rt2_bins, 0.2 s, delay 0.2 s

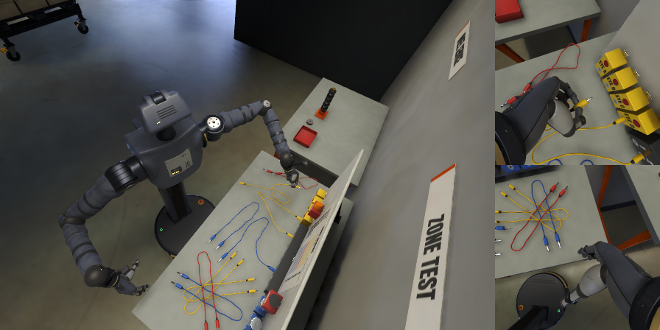R 346 -385 138, -28 58 -77, 85 -23 -48, 96, tips 15 -12 123, 21 106 124, 4 106 125, -13 107 122, -28 104 102. L 495 500 151, 58 -36 -73, 12 -85 52, 1, tips 19 -35 107, 18 -56 108, 7 -45 63, -10 -43 56, -22 -42 51. Base. Camera 712 -247 1311, -36 45 -82, 67 74 11

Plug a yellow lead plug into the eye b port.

0 128 128 128 128 128 128 0 128 128 128 128 128 128 128 128 128 128 128 128 128 128 128 142 132 103 118 131 135 255 128 128 128 128 128 128 128 128 128 128 128 128 128 128 128 128 128 128
